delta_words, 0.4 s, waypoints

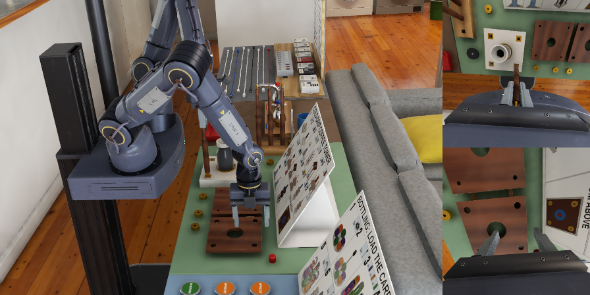R 25 873 1200, 0 100 0, 100 0 -8, 75. L -109 699 1525, 0 100 0, -11 0 -99, 12. Base. Camera 933, -3 46 89, 100 7 0

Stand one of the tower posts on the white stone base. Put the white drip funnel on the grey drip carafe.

L down 17 tipaway 0 close 12 B500500500
